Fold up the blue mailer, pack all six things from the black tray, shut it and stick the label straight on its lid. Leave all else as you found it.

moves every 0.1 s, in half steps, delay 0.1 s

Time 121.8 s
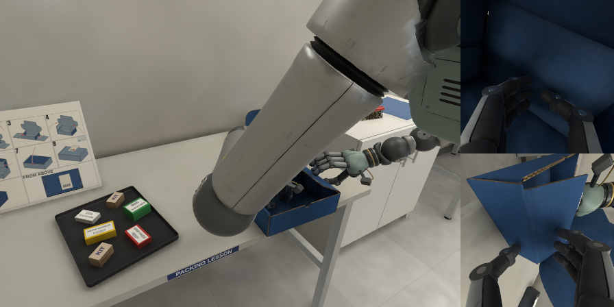C527 R577622441413548507451416477055t500463645i523541646m500535647r477535647e698541423 L541637427526593527436538433015t500515642i523482647m500482647r477482646e500566336

R489504497515504476500t500506499i500498500m500497499r500497499
R487504496517504472500
R487504496517504469500m500498500r500498500
R489504497520504469500
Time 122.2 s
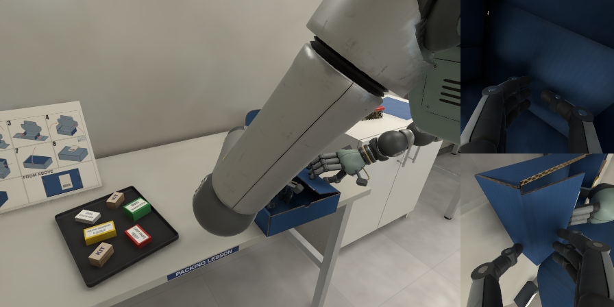C527 R575623441424563516436430469048t500467644i523540646m500533646r477533646e697542424 L541637427526593527436538433015t500515642i523482647m500482647r477482646e500566336

R489506497521504467500 Lt500533507
R489506497521506467500
R490508499522506469500
R490510499525504469500e460532500
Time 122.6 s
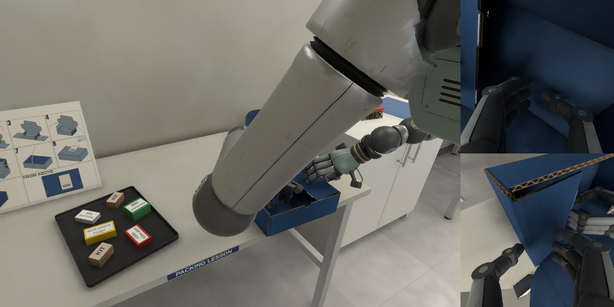C527 R574624440441575529421452462046t500468644i523540646m500533646r477533646e692546425 L541637427526593527436538433015t500515642i523482647m500482647r477482646e500566336

R492510500527504470500e455532500
R493512499527506473500e449534500
R496512499525506474500e441528509
R497512500525504474500
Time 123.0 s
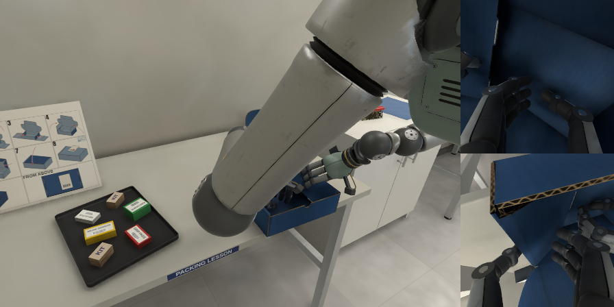C527 R572626440458578546412477458046t500468644i523540646m500533646r477533646e682553425 L541637427526593527436538433015t500515642i523482647m500482647r477482646e500566336

R500512503524502479500
R501510504524502481500t500503500i500495500m500497500r500496500
R503508506525502483500
R503508506524502484500t500503500m500497500
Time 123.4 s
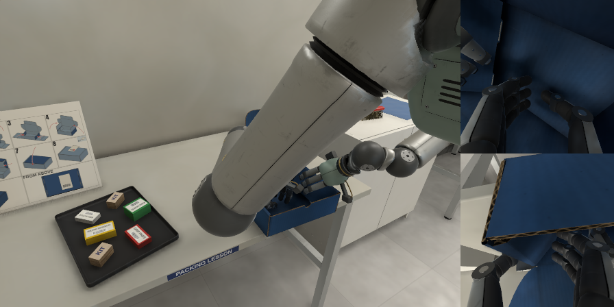C527 R573628441471574561410501457043t500470644i523538646m500531646r477530646e661555433 L541637427526593527436538433015t500515642i523482647m500482647r477482646e500566336

R503508508521500490500t500503500i500495500m500497500r500497500
R504506510514500500500t500503500i500495500m500497500
R506506511509502508500t500503500i500494500m500497500r500497500
R509506511506502511500t500503500i500494500m500497500e518510487 Lt500534507
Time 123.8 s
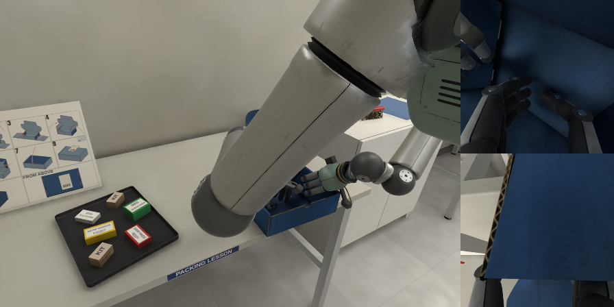C527 R574629442472567568410507457037t500473644i523537646m500528646r477528646e650555435 L541637427526593527436538434015t500515642i523482647m500482647r477482646e500566336

R509504508506500511500t500503500i500494500r500498500e527512484
R507504507504500510500t500503500i500493500m500497500r500497500e527510484
R506504508503500511500t500504499m500496499e525506489
R504502507500500508500t500504499i500493499m500495499r500496499e525504491
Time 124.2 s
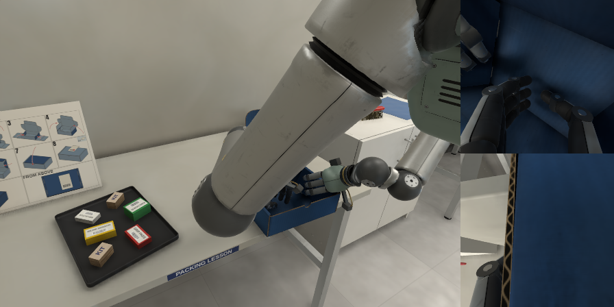C527 R575630443467563570410500457033t500476644i523534646m500527647r477525646e654557432 L541637427526593527436538434015t500515642i523482647m500482647r477482646e500566336

R503500503499500507500t500505499i500493499m500494499r500496499e523500494 Lt500535507
R503500503497500509500t500505499i500493499m500494499r500496499e520496500
R500500503497500509500t500505499i500493500m500493499r500497500
R500498503496500507500t500506499i500492500m500493499r500496500
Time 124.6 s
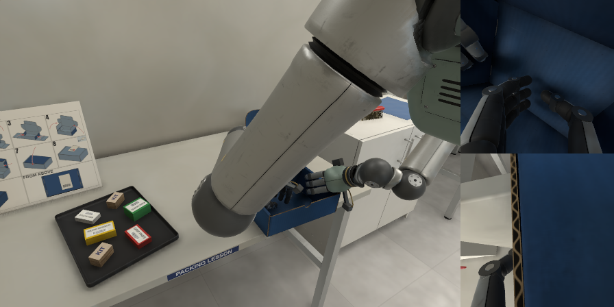C527 R575630443463561570410494457025t500481643i523530646m500524646r477520645e660557431 L541637427526593527436538433015t500515642i523482647m500482647r477482646e500566336

R503498503496500507500t500506499i500492499m500492499r500496500
R503498503496500507500t500506498i500492498m500492498r500495499
R503500503497500506500t500506498i500492498m500491498r500494499
Rt500506498i500492498m500490498r500493498
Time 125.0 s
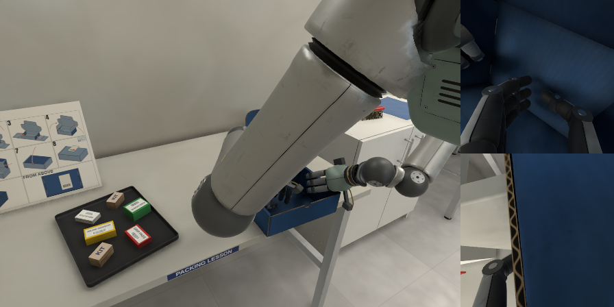C527 R575629443460561568410489457017t500487641i523525646m500522646r477518646e662556432 L541637427526593527436538434015t500515642i523482647m500482647r477482646e500566336

R503500503t500506499i500492499m500490498
Rt500507498i500492499m500490498r500493498
Rt500508497i500492498m500490497r500492498
R503502503493500496500t500504498i500496499m500494498r500496499 Lt500536507
R500504503483500486500t500500499i500500499m500499500r500500499
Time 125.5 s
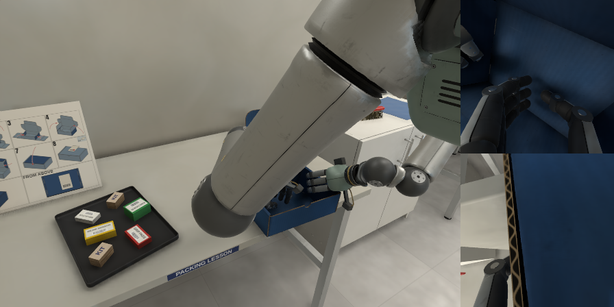C527 R575629443459562567410488457013t500488642i523523646m500520647r477516646e662556432 L541637427526593527436538434015t500515642i523482647m500482647r477482646e500566336

R499506501476498479500t500499500i500501500m500501500r500501500
R499508501474498478500t500499500i500501500m500501500r500501500e554492488
R499506501476498479500t500499500i500501500m500501500r500501500e555512462
R499504501477496480500t500499500i500501500r500501500
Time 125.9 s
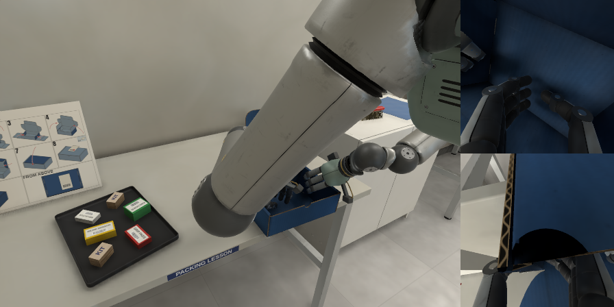C527 R575631443470579554409495458018t500486642i523526646m500522647r477519646e672553431 L541637427526593527436538433015t500515642i523482647m500482647r477482646e500566336

R499504501479496482500t500496500i500504500m500503500r500504500
R500506503480498480500t500496500m500504499r500504500
R500508503479500479500i500503499r500504500
R501512504479502476500t500499500r500502500
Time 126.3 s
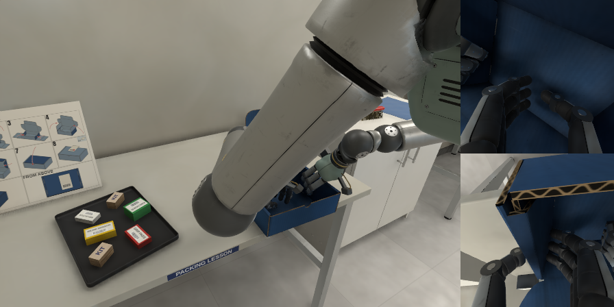C527 R575632443480588543410500457025t500483642i523530646m500526647r477522646e675561419 L541637427526593527436538433015t500515642i523482647m500482647r477482646e500566336

R503514506477502475500
R500512506481502479500t500497503i500502501m500501500r500502501
R501512504486502486500t500499503i500501501 Lt500537507
R503506506490500490500m500501500
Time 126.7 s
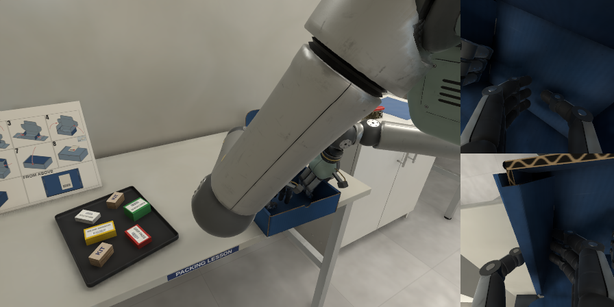C527 R575634443495596527410508457031t500480644i523533646m500530646r477528647e659575395 L541637427526592528436538434015t500515642i523482647m500482647r477482646e500566336

R503502506494500497500t500503501r500499500
R503502506497500503500t500504500i500499500
R503500506499502504500t500505500m500500501
R503498506499502504500t500505500i500499500r500499500
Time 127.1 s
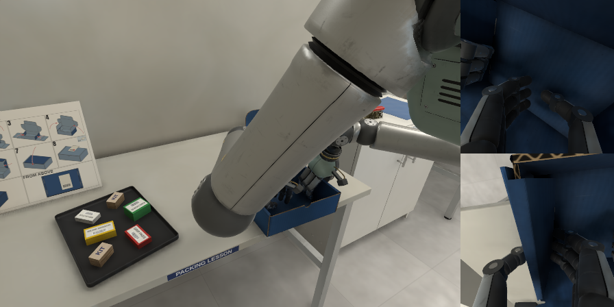C527 R576635443495597523410506457030t500483645i523533647m500531646r477529647e657576391 L541637427526593527436538434015t500515642i523482647m500482647r477482646e500566336

R503498506500500506500t500505500i500499500
R501498507499500507500t500505500i500499500m500499499
R501496507497500509500t500505500m500499499r500498499
R500496506497500509500t500505500r500498499
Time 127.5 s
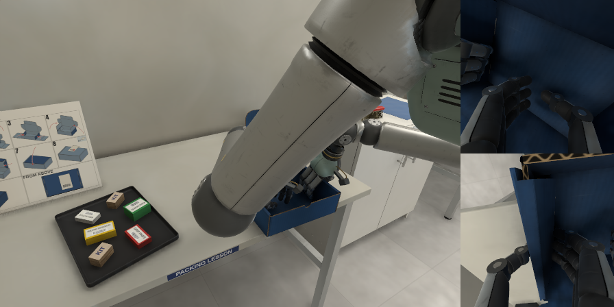C527 R576635443490597521410500457027t500488645i523534647m500533647r477531647e657576388 L541637427526593527436538434015t500515642i523482647m500482647r477482646e500566336

R499496507497500509500t500505500i500499500m500499500
R499496507496500510500t500503498i500498499m500498499r500497499
R500496506497500511500t500510494i500492498m500493498r500491498 Lt500538506
R499496504497500511500t500518489i500487497m500488497r500486497
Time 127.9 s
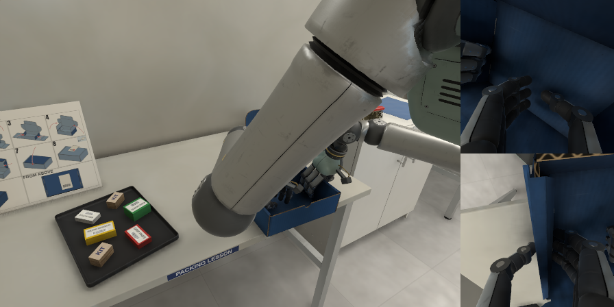C527 R576634443483597518410493457023t500492645i523534647m500532646r477531647e655577382 L541637427526593527436538434015t500515642i523482647m500482647r477482646e500566336

R499496504496500510500t500520488i500487497m500487497r500485496
R500496503m500487498r500485497
R500496503499500504500r500485496
hold
